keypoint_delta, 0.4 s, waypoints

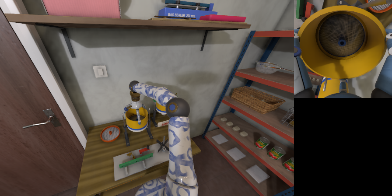R -81 527 587, -1 100 4, -30 -5 95, 142, tips 0 -92 139, 80 46 139, -81 46 139. Base. Camera 1622, 0 53 85, 100 0 0

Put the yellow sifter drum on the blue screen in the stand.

R500494500500499500499499500t497518507i482491508m525482510 B500500500
